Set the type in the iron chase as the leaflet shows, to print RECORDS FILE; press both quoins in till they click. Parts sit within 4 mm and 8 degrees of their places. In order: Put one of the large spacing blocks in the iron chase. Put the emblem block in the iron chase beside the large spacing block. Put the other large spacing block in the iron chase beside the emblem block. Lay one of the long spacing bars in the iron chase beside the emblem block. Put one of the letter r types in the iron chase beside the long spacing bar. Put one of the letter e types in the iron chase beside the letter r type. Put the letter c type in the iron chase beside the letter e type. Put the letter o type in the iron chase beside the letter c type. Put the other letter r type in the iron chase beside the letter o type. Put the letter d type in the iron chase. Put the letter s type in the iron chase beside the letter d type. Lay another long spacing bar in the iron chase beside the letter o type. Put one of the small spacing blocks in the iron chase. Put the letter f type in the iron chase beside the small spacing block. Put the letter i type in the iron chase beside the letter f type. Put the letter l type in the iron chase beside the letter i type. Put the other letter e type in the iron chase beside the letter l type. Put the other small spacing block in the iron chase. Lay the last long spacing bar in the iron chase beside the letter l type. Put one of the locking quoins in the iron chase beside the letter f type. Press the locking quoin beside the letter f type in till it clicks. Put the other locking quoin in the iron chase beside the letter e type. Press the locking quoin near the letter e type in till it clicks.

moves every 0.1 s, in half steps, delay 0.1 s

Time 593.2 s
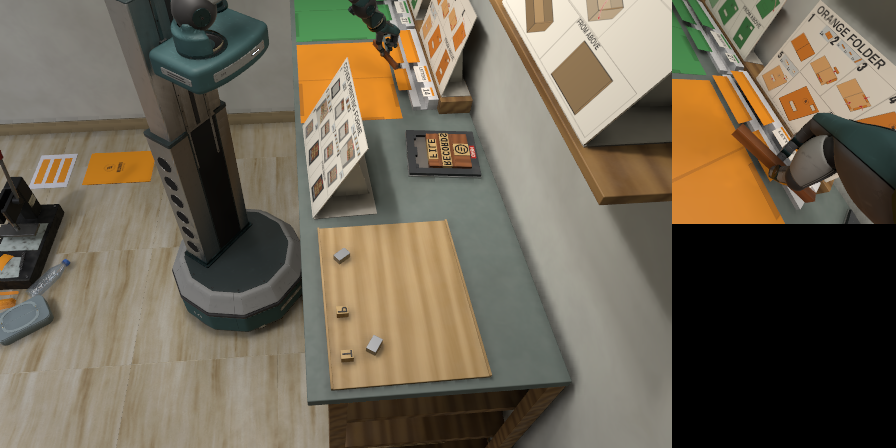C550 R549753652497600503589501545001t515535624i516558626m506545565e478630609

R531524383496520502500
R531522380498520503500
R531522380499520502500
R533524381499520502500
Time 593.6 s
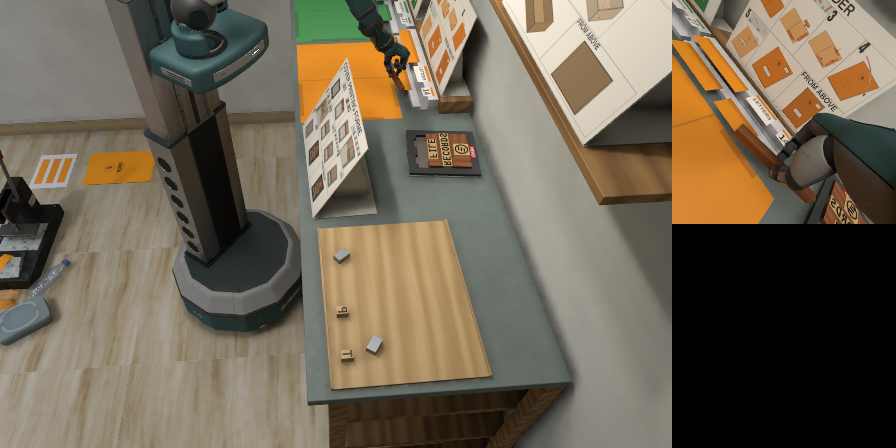C550 R555758627496600502595503531001t515535624i516558626m507545564e484631598

R533524381498520503500
R531522380498520503500
R531522380497520500500
R530522382497520500500
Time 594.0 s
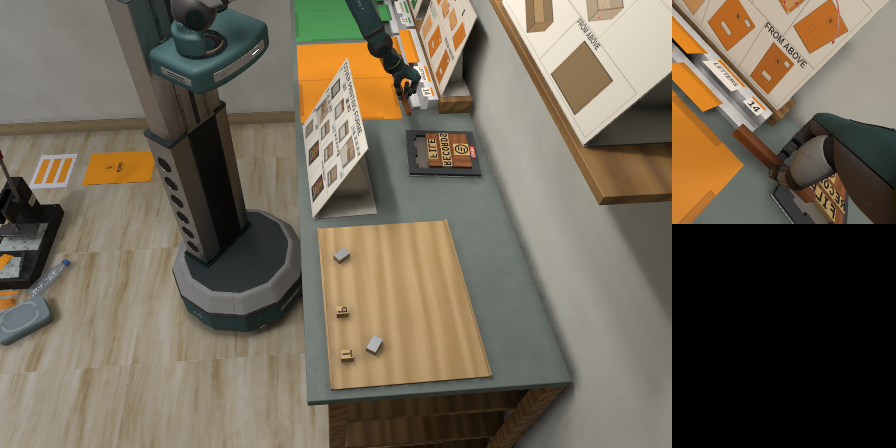C550 R562763603494600501599505516001t515535624i516558626m507545564e489634586

R531524383499520502500
R535528386499520502500
R538534388499518502500
R534542406498514499500
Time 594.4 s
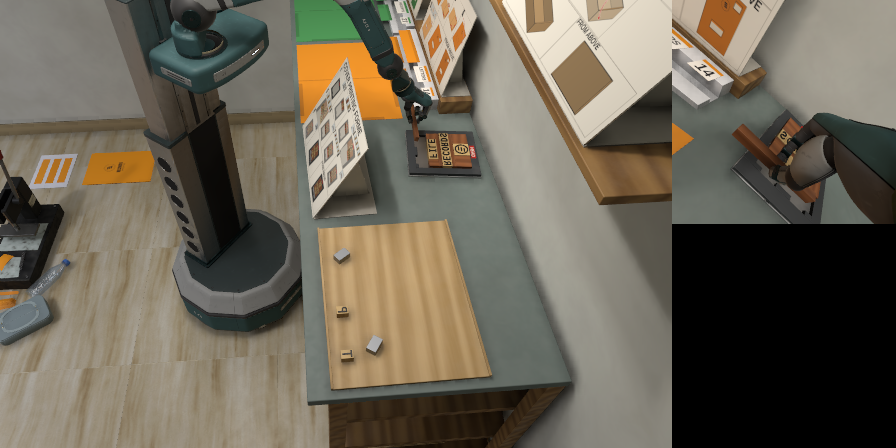C550 R569769579493600501600507502001t515535624i516558626m507545564e493641574

R530544427498512499500
R517530458
hold
hold
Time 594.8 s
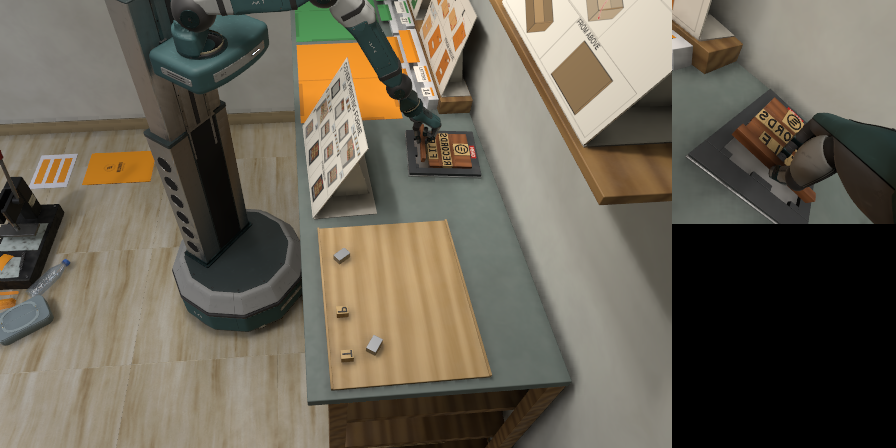C550 R574776566493600501600507495001t515535624i516558626m507545564e496651566

hold
hold
R500510500500500497500
R497520500499498494500
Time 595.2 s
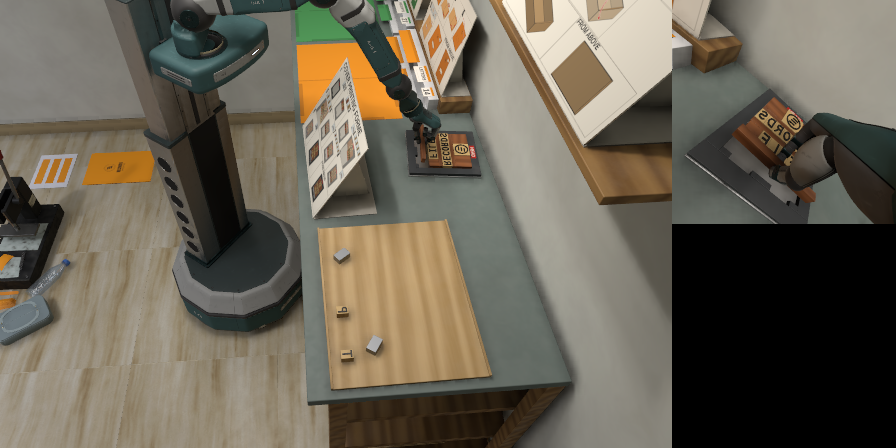C550 R574776566494600501600506495001t515535624i516558626m507545564e496651566

R497526500498498493500
R497524500
R496518495500498497500
R497508490498498499500
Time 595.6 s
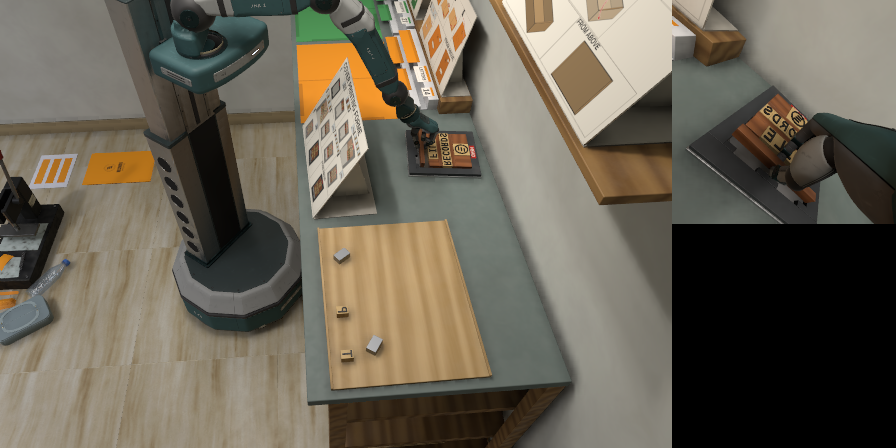C550 R574782566497600500600503496001t515535624i516558626m507545564e497655566

R498504493
R498502496500500500500
R497502498
R498504499
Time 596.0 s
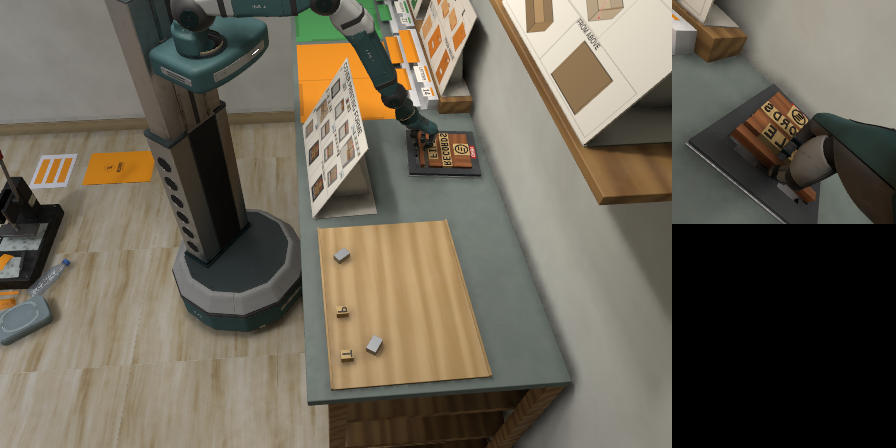C550 R573783565498600499600502496001t516535624i516557626m507545564e497656565

hold
hold
hold
Rt500504499i501496499
R498498496t499500500i500499500
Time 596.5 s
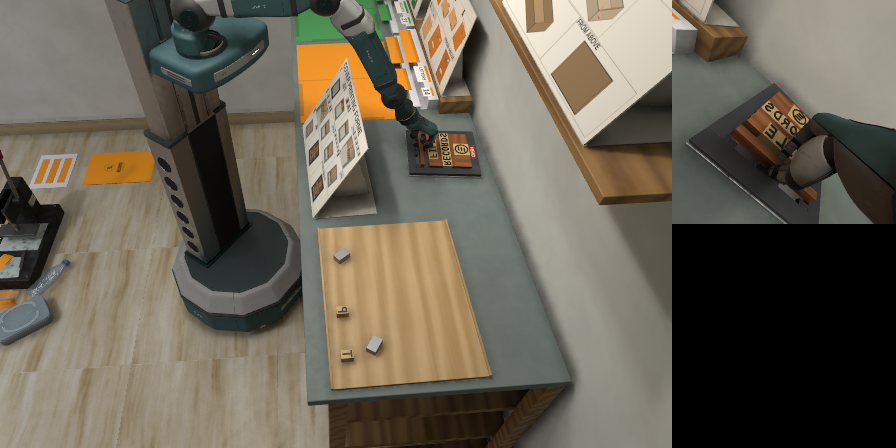C550 R573783565498600499600502496001t516535624i516558626m507545564e497656565

Rt500498500i500502500
Rt500496500i499504500
Rt500496500
hold
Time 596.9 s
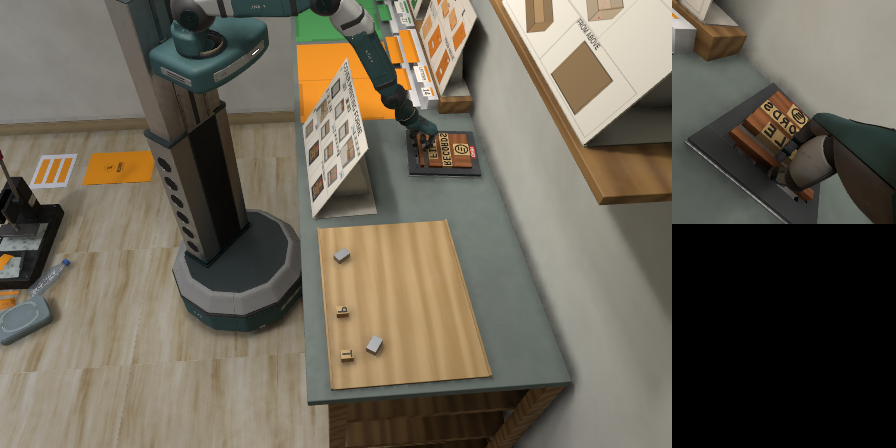C550 R573783565498600499600502496005t516532624i516560626m507545563e497656565

R500500503t500499500i499503500
Ri499504500
Rt500501500
hold
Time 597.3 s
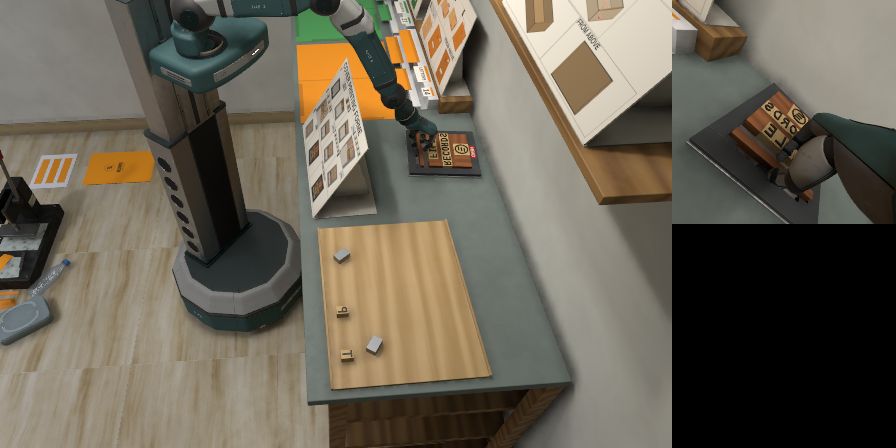C550 R573783565498600499600502496007t516531624i516560625m507545563e497656565

Ri499505501
hold
R501498498
Ri499505501
R501494498i499505501
R501488498500500497500
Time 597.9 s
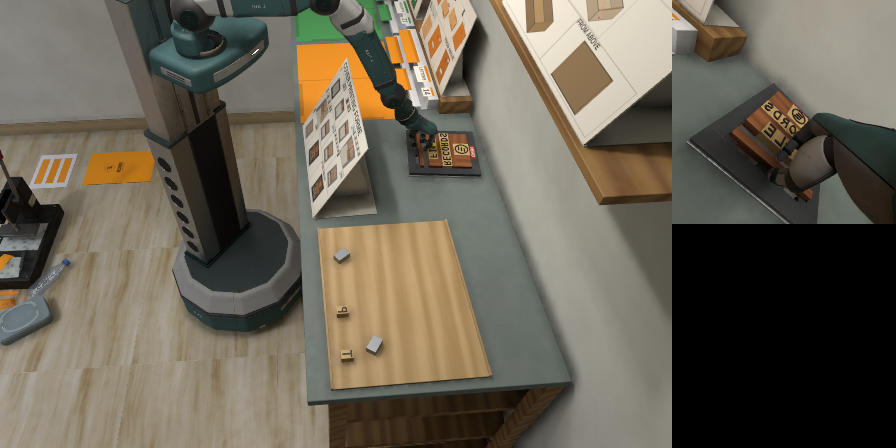C550 R573782565498600499600502496007t516531624i515562625m507545563e497656565

R501482498
R500480500500500497500
R500484500i500503500
Ri500499500
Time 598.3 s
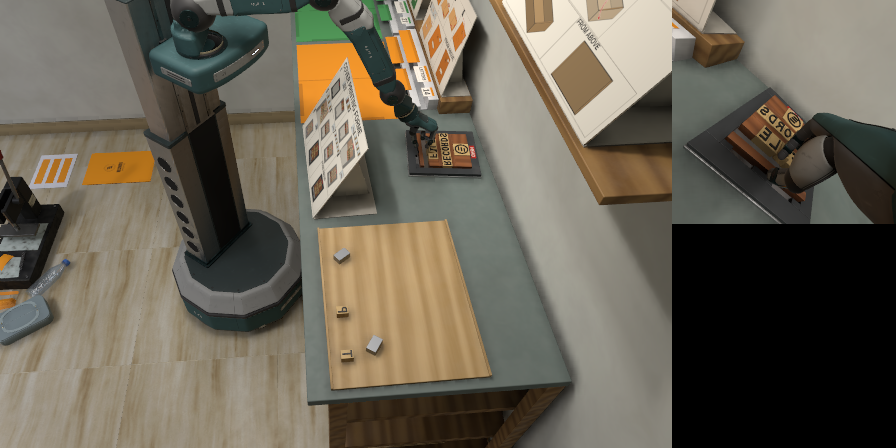C550 R573779565500600499600500496009t516531624i515566626m507545563e496653565

Rm500499504
Rt499499500i500497500m500500505
Rm500499504
Rt497482500i504486497m499496497
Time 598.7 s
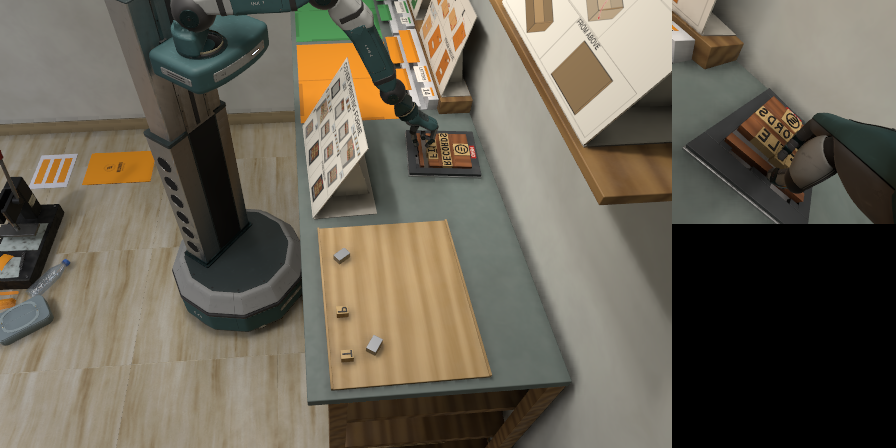C550 R573778565500600499600500496008t516531624i515564626m507544567e496652565

Rt497482500i504483495m499496496
Ri504483494
Ri502487493
Ri501491494
